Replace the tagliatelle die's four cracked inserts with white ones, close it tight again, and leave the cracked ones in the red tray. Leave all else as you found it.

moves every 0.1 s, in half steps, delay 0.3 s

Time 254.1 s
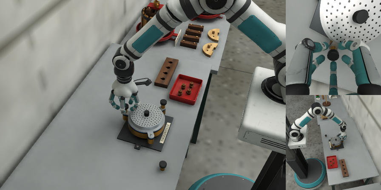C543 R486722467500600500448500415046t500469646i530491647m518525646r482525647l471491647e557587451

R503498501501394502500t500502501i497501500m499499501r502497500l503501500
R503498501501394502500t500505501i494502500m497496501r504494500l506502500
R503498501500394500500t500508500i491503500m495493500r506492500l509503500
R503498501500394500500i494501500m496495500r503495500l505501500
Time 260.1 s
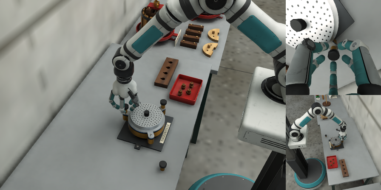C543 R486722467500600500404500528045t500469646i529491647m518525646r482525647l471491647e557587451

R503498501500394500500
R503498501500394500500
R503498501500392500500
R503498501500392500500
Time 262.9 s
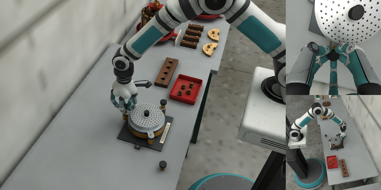C543 R486723467500600500413500451024t500480645i519494646m512515645r489516646l481494646e557587451

R503496501500606500500
R504496500500606500500i474510481m484481484l527506482
R504496500500608500500
R503496501500608500500
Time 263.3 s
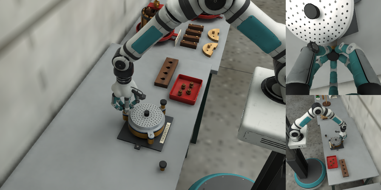C543 R486723467500600500404500528024t500480645i519494646m512515645r489516646l481494646e557588451

R503496501500606500500
R503496501500606500500
R503496501500606500500
R503496501500606500500
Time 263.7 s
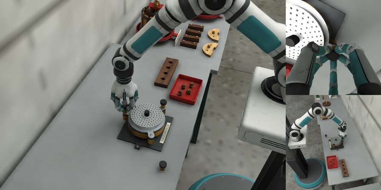C543 R486723467500600500452500588024t500480645i519494646m512516645r489516646l481494646e557588451

R503496501501606502500
R503494501501608502500
R503494501500608500500
R503496501500606500500
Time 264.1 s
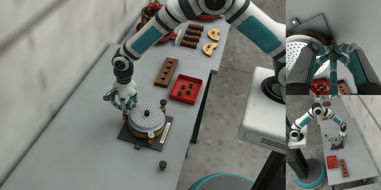C543 R486723468500600500529500596024t500480645i519494646m512516645r489516646l481494646e557588451

R503496501500606500500t500513493i481507489m488486491r510483489l519505489
R503494501500606500500t500504498i494502497m496496497r503495497l506502497
R503496501500600500500t500499500i501500500m500501500r500501500l499500500
R503496501501562502500
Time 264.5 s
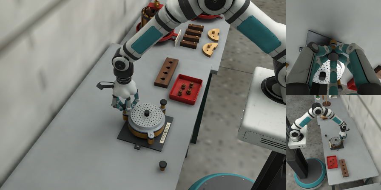C543 R486723468501600500588499547024t500480645i519494646m512516645r489516646l481494646e556588451

R503496501501522502500t500499500m500500499r500500499
R503498501500504500500i500500499m500500499r499500499l500499499
R503498501t500497499i503499499m502502499r498501499l498498499
Rt500492500i508497500m505507500r494506500l492497500
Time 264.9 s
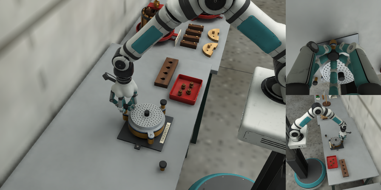C543 R486722467500600500600500501028t500478646i521493646m513517645r488518646l479494646e557587451

R503498501500484500500i509497501m505507502
R503498501500446500500t500495501i506498501m503505502r496505501
R503498501500412500500t500498501
R503498501498400501500
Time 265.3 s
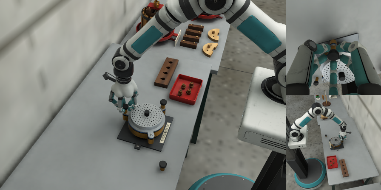C543 R486722467500600500600500505040t500471646i527491646m517522645r484522646l473491646e557588451

R503498501498400501500m500501500
R504498503500400500500
R503498501500398500500
R503498501500398500500
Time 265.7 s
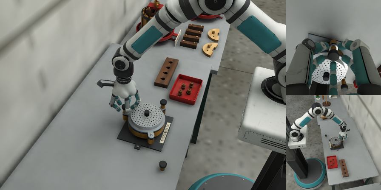C543 R486723467500600500574500568045t500469647i529491646m518524647r482524646l471490646e557588451

R503498501500398500500
R503498501500398500500
R503496501500400500500
R503496501500400500500
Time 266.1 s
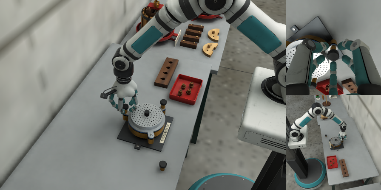C543 R486723467500600500507500600045t500469647i529491646m518525647r482524646l471490646e557588451

R503498501500398500500
R503498501500398500500
R503498501500400500500
R503498501500400500500
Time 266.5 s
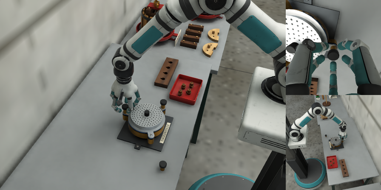C543 R486722467500600501437500578045t500469647i529491646m518525647r482524646l471490646e557587451

R504498503500398500500t500503500i498501500m499498500r501498500l502501500
R504498503500398500500t500506500i494502500m497495500r503496500l505502500
R503498501500414500500t500509500i491503500m495492500r505493500l508503500
R503498501500454500500t500505500i493502500m494492500r506492500l509503500
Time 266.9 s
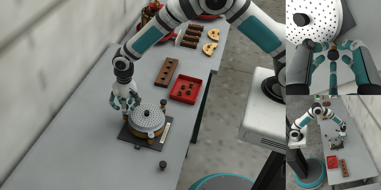C543 R486722467500600501401500514045t500470647i529491646m518525647r482524646l471491646e557587451

R503498501500486500500t500505500i495501500m497496500r503496500l504501500
Rt500504500i496501500m497497500r503497500l504501500
Rt500505498i494502497m496495496r504495497l505502497
Rt500512493i483506490m489485490r510486490l516505491
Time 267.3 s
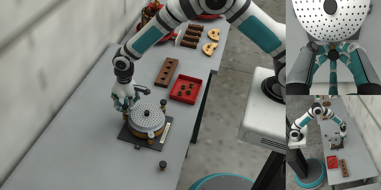C543 R486722468500600500403500474028t500478647i521493647m513518647r487517647l479493647e557587451

Rt500518488i474508482m484478482r516478482l525508483
R503498501t500519488i474509482m483477482r516477482l525508483
Rr516478482
hold
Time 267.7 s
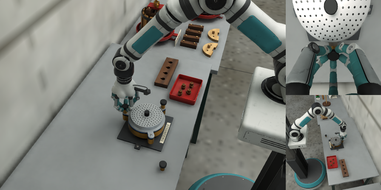C543 R486723468500600500403500474024t500480646i519494646m512516646r488516646l481494645e557587451

hold
R503496501500508500500
R503496501500542500500
R503498501500578500500
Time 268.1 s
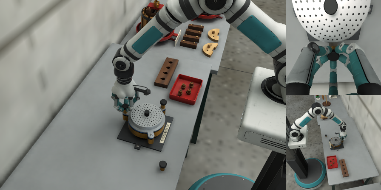C543 R486723467500600500403500474024t500481645i519494645m512516646r488516645l481494645e557587451

R503498501500598500500
R503496501498602501500
R503496501498602501500
R503498501500602500500
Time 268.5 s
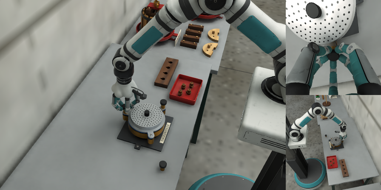C543 R486723467500600501403500523024t500481645i519494645m512516646r488516645l481494645e557588451

R503498501500600500500
R504496503500600500500
R504496503500602500500
R503498501500602500500
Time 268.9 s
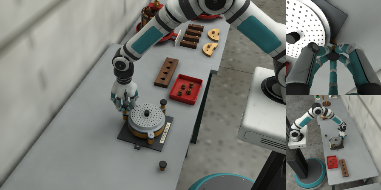C543 R486723467500600500444500583024t500481645i519494645m512516646r488516645l481494645e556588451

R503496501500602500500
R504496503500602500500
R504498503500602500500
R503496501500602500500
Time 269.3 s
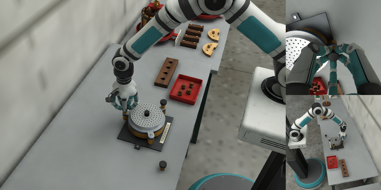C543 R486723467500600500516500599024t500480645i519494645m512516646r488516645l481494645e556588451

R503496501500602500500
R504498503501600502500t500514492i480507488m487483488r512483488l519507489
R504498503501600502500t500505498i493503497m495494497r504494497l507502497
R503498501500594500500t500499500i501500500m500501500r500501500l500499500
